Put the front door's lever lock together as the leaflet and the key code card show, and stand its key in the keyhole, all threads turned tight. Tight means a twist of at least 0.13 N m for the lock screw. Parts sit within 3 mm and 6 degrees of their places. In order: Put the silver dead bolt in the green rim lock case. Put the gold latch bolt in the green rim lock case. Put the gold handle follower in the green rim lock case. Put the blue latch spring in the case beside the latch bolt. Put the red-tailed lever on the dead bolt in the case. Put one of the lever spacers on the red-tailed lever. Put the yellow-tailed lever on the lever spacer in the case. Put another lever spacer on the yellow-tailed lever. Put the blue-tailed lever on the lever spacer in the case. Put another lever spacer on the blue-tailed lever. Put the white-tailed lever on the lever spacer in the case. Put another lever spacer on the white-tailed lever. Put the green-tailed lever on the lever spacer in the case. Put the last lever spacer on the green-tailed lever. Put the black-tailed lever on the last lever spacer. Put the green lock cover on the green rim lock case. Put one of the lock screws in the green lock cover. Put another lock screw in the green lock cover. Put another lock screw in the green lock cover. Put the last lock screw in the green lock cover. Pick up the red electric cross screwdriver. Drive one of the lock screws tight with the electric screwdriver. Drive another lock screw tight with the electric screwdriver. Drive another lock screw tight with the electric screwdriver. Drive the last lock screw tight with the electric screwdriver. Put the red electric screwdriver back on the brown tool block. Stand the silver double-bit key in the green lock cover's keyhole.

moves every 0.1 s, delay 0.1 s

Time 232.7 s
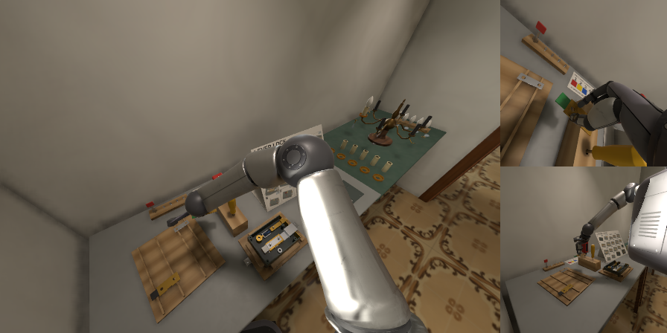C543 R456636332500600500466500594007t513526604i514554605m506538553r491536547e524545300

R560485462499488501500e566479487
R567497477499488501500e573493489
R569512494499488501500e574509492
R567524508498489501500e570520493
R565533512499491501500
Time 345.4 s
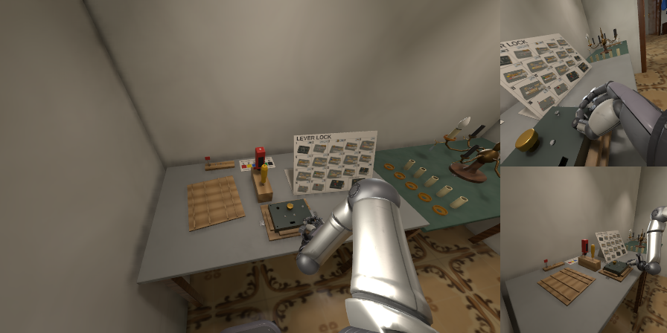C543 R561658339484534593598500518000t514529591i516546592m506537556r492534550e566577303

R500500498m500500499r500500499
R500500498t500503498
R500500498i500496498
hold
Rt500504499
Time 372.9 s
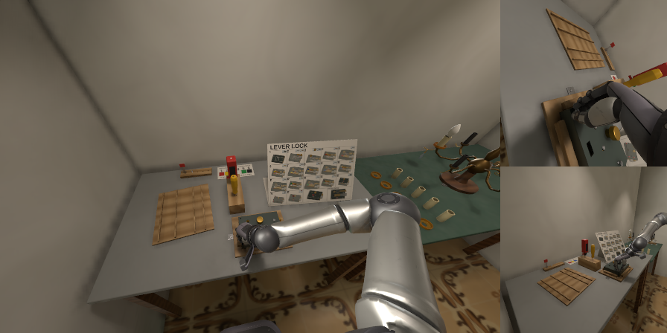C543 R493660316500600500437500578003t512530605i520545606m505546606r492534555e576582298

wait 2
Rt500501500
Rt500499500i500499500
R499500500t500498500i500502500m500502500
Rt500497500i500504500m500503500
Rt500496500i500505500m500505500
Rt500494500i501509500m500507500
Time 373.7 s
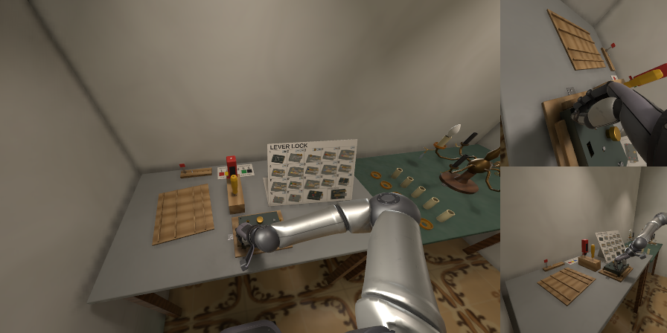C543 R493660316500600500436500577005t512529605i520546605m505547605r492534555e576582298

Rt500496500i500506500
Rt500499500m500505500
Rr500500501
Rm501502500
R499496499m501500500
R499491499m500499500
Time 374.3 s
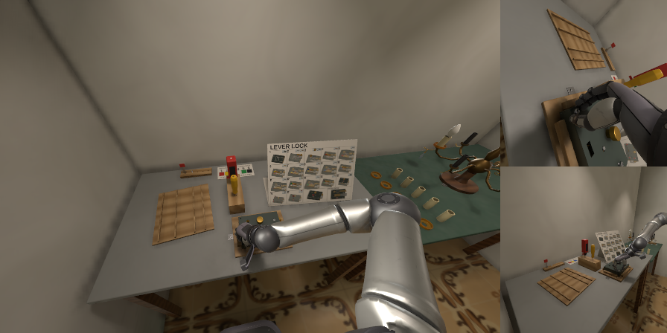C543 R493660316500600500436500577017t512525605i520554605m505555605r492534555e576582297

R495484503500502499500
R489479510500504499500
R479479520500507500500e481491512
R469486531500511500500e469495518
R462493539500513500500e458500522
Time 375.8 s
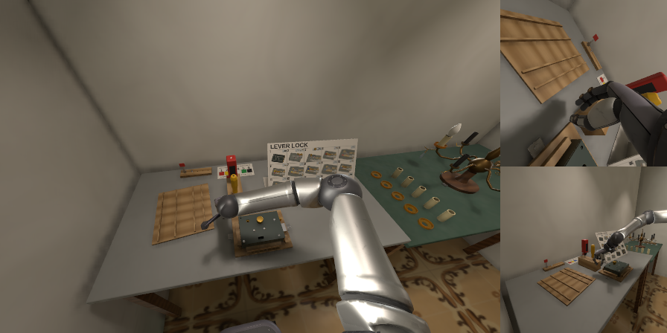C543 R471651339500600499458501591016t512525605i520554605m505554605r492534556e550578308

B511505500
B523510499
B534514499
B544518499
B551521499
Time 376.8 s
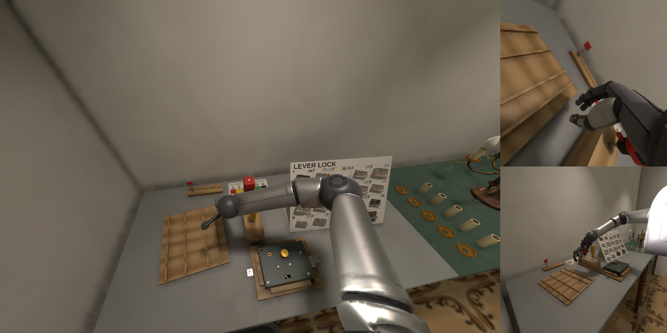C543 R471651339500600499458501591016t512525605i520554605m505554605r492534556e550578308

B541517499
B531513499
B520509499
B509504500
hold
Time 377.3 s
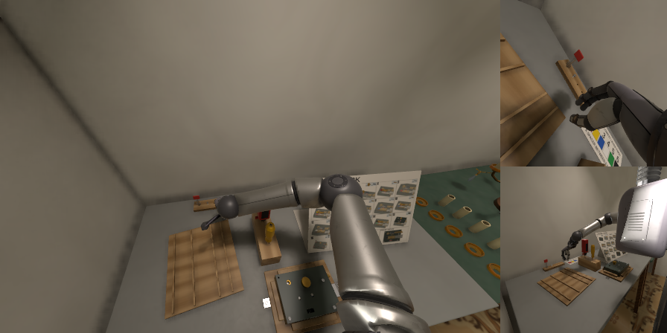C543 R471652338501600499458501591016t512525605i520554605m505554605r492534556e551578307

hold
hold
hold
hold
hold
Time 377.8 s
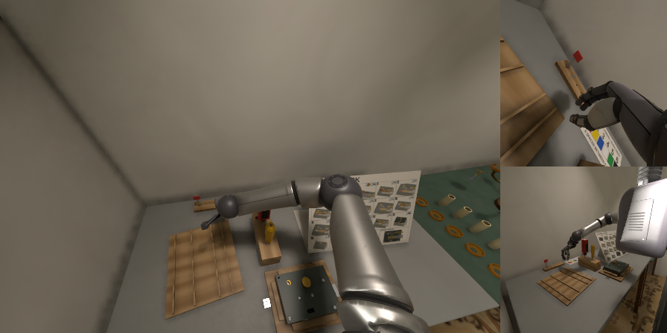C543 R471651339500600499458501591016t512525605i520554605m505554605r492534556e550578308

hold
R491500508500502500500
R482503519500504500500
R470506531500508500500
R463509538501512500500
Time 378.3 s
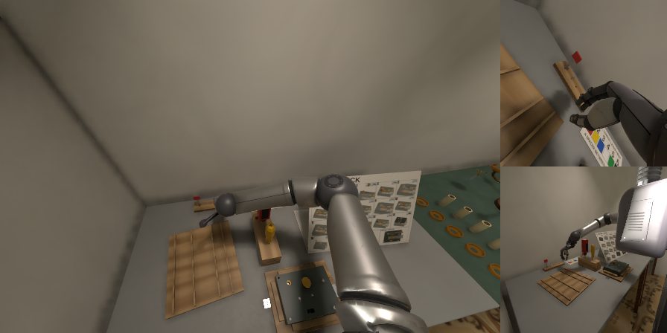C543 R468652342500600499460501592016t512525605i520554605m505554605r492534556e547579309

R458511543501514500500
R459513542501515500500
R466518534501513501500
R477522523501509501500
R488517512
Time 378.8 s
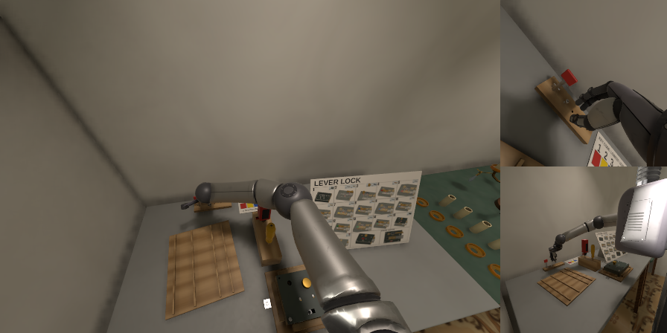C543 R453657359500600499479501598016t512525605i520554605m505554605r492534556e523586307

R495509505501502500500
hold
hold
hold
hold
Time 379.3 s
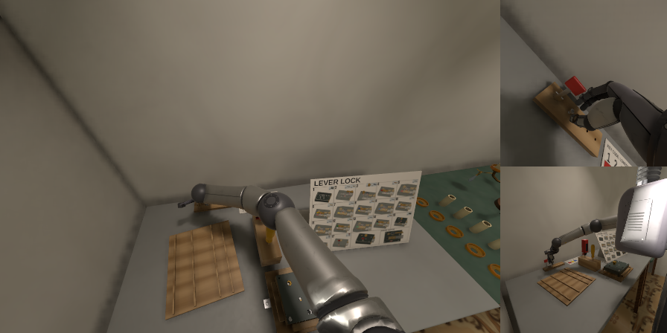C543 R449662363500600500483500599016t512525605i520554605m505554605r492534556e515591305

hold
R501499499
hold
R501499500
hold
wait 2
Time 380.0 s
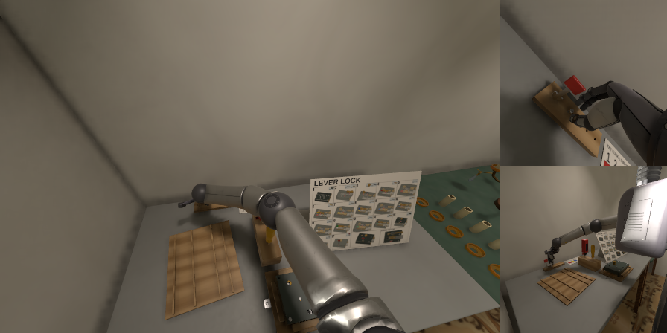C543 R450662363500600500483500599016t512525605i520554605m505554605r492534556e516591305

R499503499
R498507499
R498510499
R499509499
R499507499501500500500
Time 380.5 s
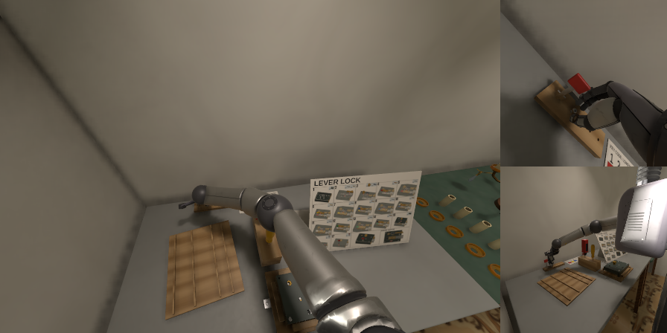C543 R449665363500600500483500599016t512525605i520554605m505554605r492534556e515592304

R500505500
hold
hold
R500499499
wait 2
Rt500506499i500495500m500496500
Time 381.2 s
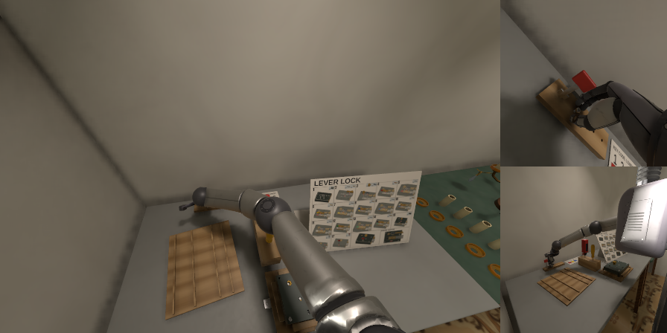C543 R449667363500600500483500599016t512525605i520554605m505554605r492534556e514594303

Rt500507499i500494500
Ri500494500m500495500
Ri500496500m500495500
Rt501503499i500497499m500498499r500500499
Rt501503499m500499499r500500498
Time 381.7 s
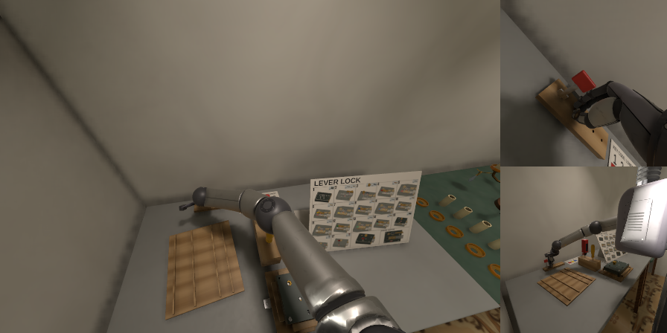C543 R449667363500600501483500599004t512531604i520548606m505548605r492534556e514594303

Rt501504499i499498499m500499499
R500497499r500500497
R500495499t500502500
R500492499
R500490499r500501499
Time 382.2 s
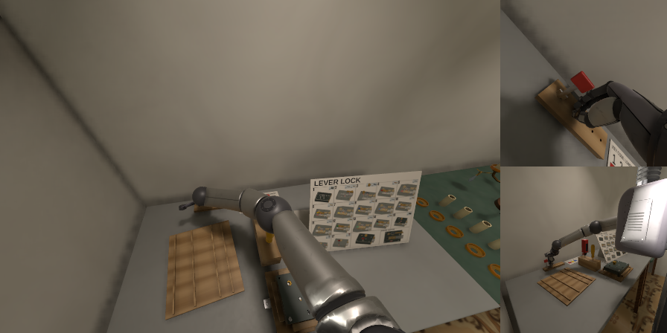C543 R449666363500600501483499599002t513532604i519547605m505548605r492534552e514593304

R500487499t499503499r500501499e505496503
R501485497500501500500
R507480490500509500500
R515475480500519500500
R523476470500529500500
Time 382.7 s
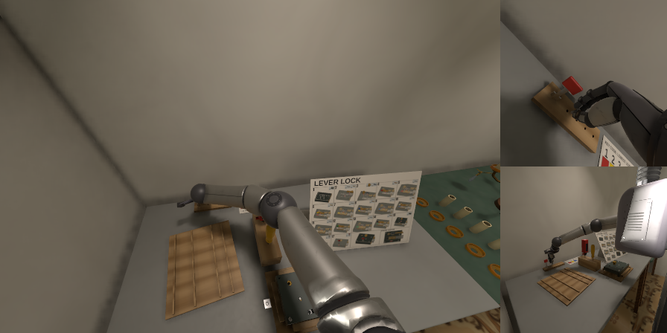C543 R450661362500600500486500599002t512533604i519547605m505548605r492535551e517590305

R528480465500535500500
R529486463500539500500
R528489463500540500500
R527491464500540499500e504501500
R526492466499541499500
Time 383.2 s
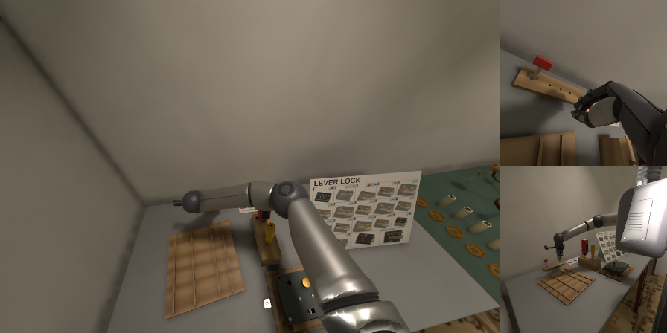C543 R462652347499600501541500591002t512533604i519547605m505548605r492535551e523584308

R525493467499541499500
R524494468499541500500e499497500
R523494469500540500500e495488501
R522494470500541499500e494479501
R522495470499541499500e496479501
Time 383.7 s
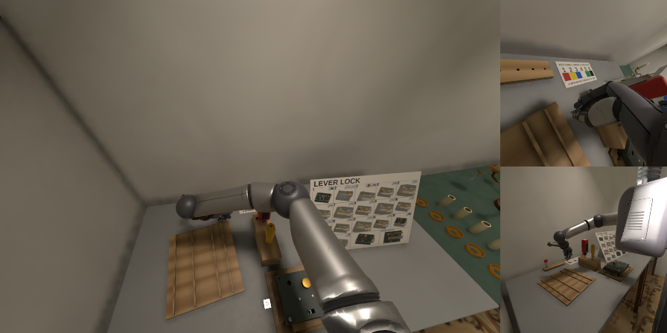C543 R473650333499600501586500552002t512533604i519547605m505548605r492535551e523583308

R521494470499541499500
R521493470499541500500e500475500
R521494470499541500500e503471499
R520492471500541500500e509475500
R519492471500541500500e517488502
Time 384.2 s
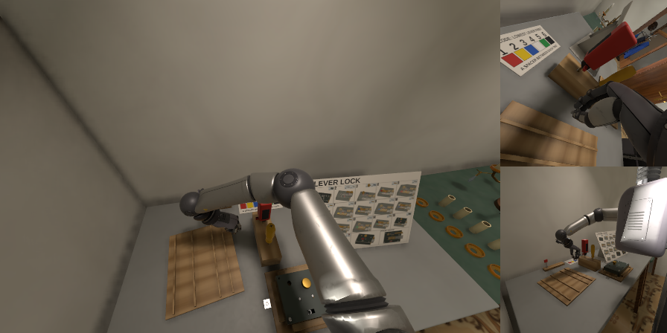C543 R482647321500600500600500493002t512533604i519547605m505548605r492535551e523573308

R518491471499541500500
R517490471499540500500
R517487472499540500500
R517485473499540500500
R518483474499540499500
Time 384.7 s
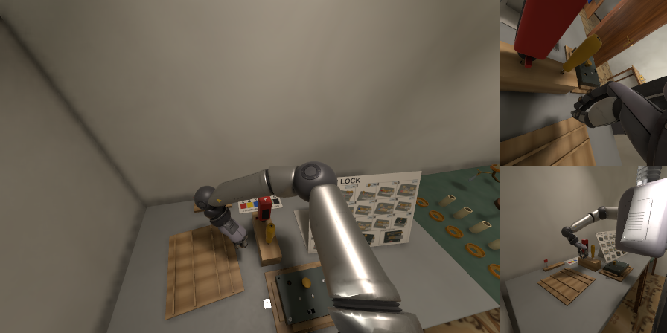C543 R489644309500600500581501442002t512533604i519547605m505548605r492535551e534569309

R520482476500540499500
R523483478500540500500
R526484480500540500500
R529488480499540500500
R531491480499540500500
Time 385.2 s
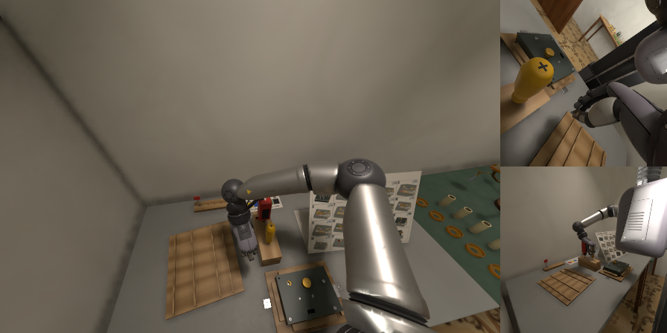C543 R500636299500600501527501404002t512533604i519547605m505548605r492535551e554565306

R533495480499540500500
R535500480500540500500
R535508481500540500500
R533517481500540500500
R528529484499540500500
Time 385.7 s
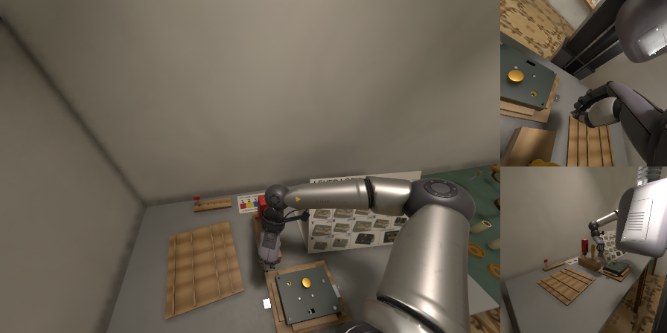C543 R514635291500600501473500404002t512533604i519547605m505548605r492535551e582565292

R521538487499539500500
R514541492500533500500e527526466
R507537495500525500500
R503525498500514500500
hold
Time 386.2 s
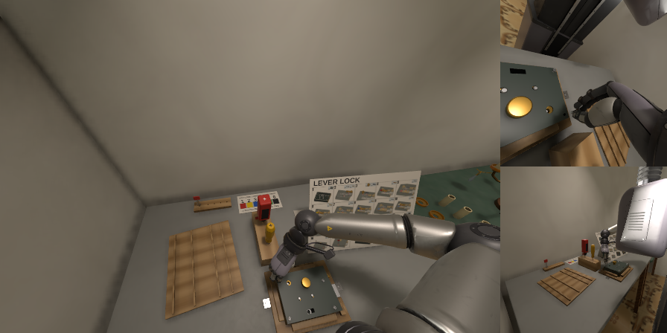C543 R523650287499600500427500432002t512533604i519547605m505548605r492535551e597575275

hold
hold
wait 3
R498500500
hold
hold
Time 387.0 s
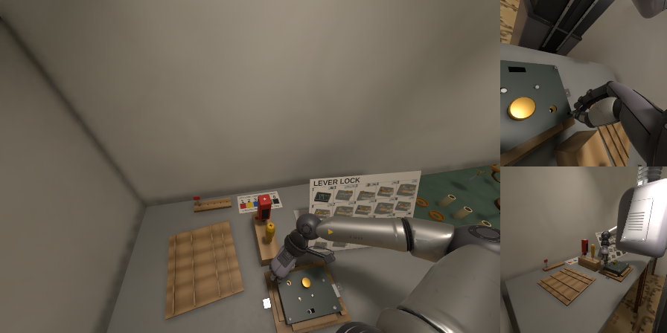C543 R523653286499600500424499435002t512533604i519547605m505548605r492535551e597576275

hold
R501500500
R503501500
R503502500
R501503499
R499503499
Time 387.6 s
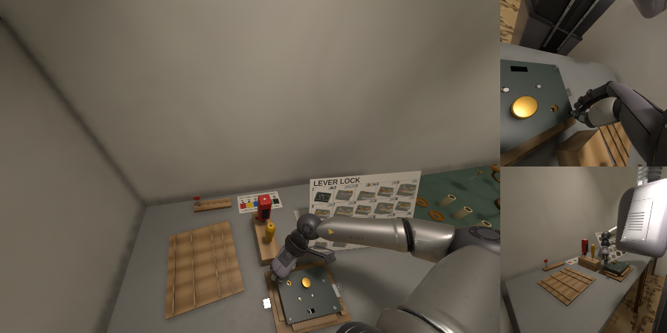C543 R524654287499600500424499435002t512533604i519547605m505548605r492535551e598576274

R497503499
R497503500
R498503500
hold
hold
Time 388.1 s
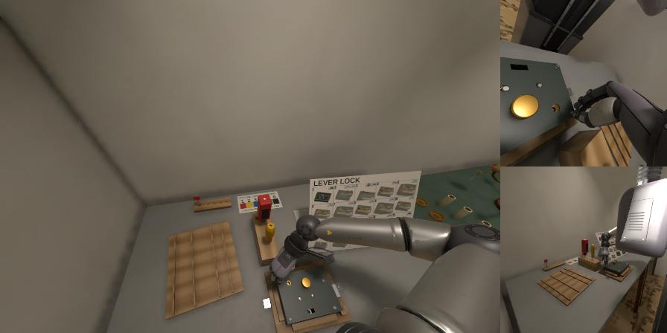C543 R523656286499600500424500435002t512533604i519547605m505548605r492535551e597576275

hold
R498499499
R497499499
hold
R498500500500501499500
hold
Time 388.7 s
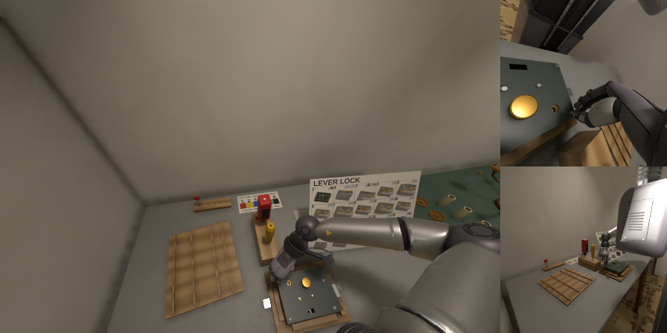C543 R523656286499600500424500435002t512533604i519546605m505548605r492535551e597576276

R499501500
R499502500
R500502499
R500503499
hold
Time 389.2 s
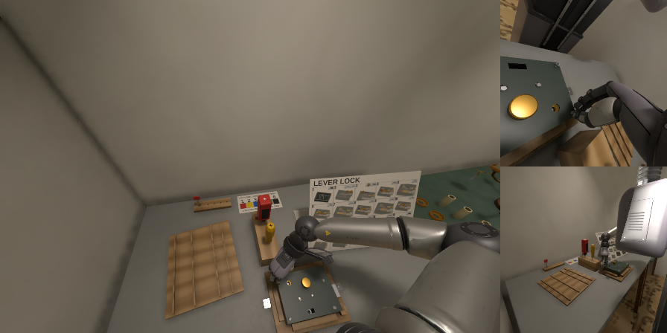C543 R523656286500600500423500436002t512533604i519547605m505548605r492535551e597576276

R499502500
hold
hold
hold
R499502499
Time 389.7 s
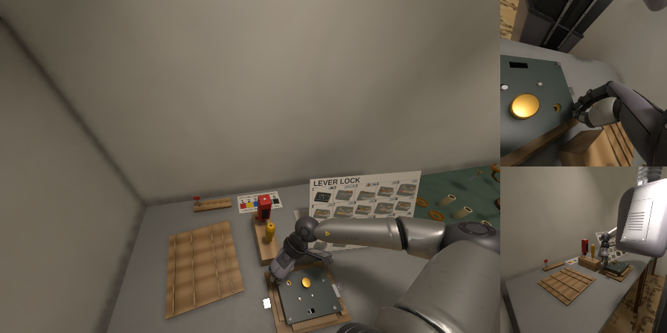C543 R523657286500600500423500436002t512533604i519546605m505548605r492535551e596576277

R500504499501499501500
R500505500
R499504500
R499502500500500500500
hold
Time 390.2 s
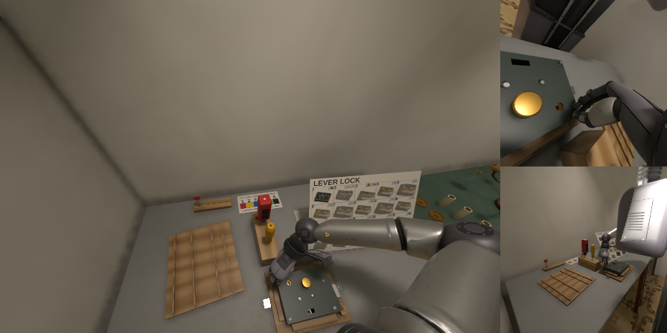C543 R523659286499600501424500435002t512533604i519546605m505548605r492535551e596577277

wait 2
Rt500501500i501500500m500499500
Rt500499500i500501500m500501500
Rt500498500i500503500m500502500
Rt500496500i499504500m500504500
Rt500496500i500505500m500505500
R499500500t500496500m500502500
Ri500502500m500501500
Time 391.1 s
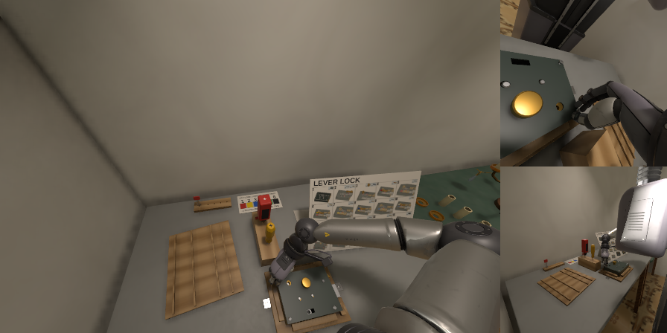C543 R523659286499600500424500436009t512529604i519550605m505552605r492535551e596577277

R499499500
R499495500
R499488500500499500500t500499500
R496474500500492500500t500499500i500501500r500499502
R493461500500484500500t501499500r500499503
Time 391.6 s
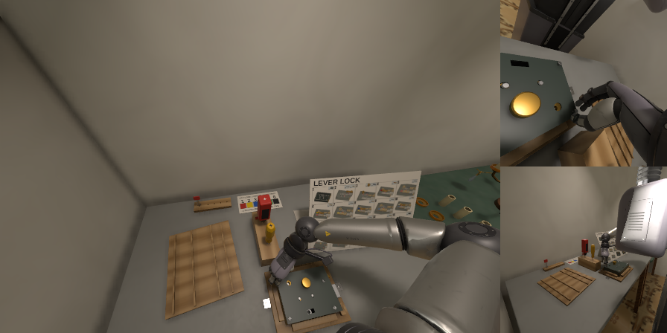C543 R523657287499600500424500435013t512527604i519552605m505553605r492535551e596576276

R486452503500475500500i501501500m500501500r500499503
R481450507500469499500r500500502
R479451511500465499500t500499500r500500502
R479454515499463500500
R480456518499463500500
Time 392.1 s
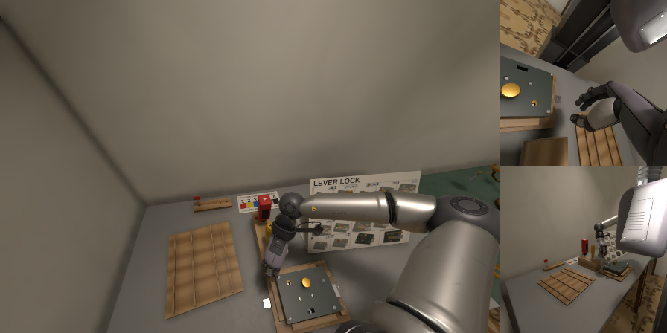C543 R518638289500600501452500412015t512526604i520553605m505554605r492534555e589568285

R480458521499463500500
R479458525500463500500
R478459528500465500500e455483523
R478465529500470500500
R480474527500477500500
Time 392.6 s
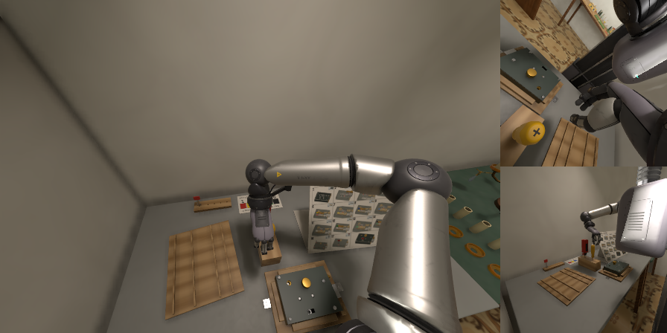C543 R508618300499600499511499401016t512525604i520553605m505554605r492534556e571557297

R486484518500486500500
R493492509
hold
hold
hold
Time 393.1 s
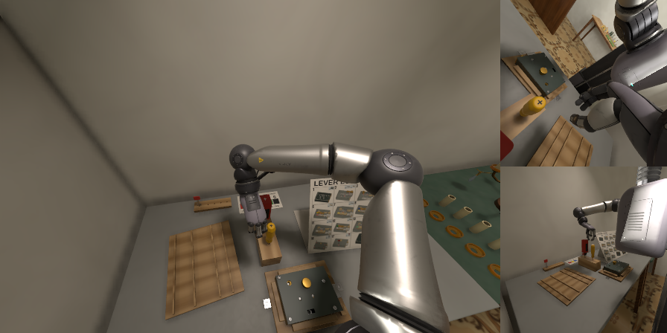C543 R504613306499600499527499404016t512525604i520553605m505554605r492534556e561555301

R499500499i500501500
Rt500496501i500506502m500502501r500500501
Rt500486503i500517503m500511503r500499511
Rt500474501i499527501m499520503r499507531
Rt500470498i498527498m499529500r498537545
Rt501477497i497520497m498523499r498551536
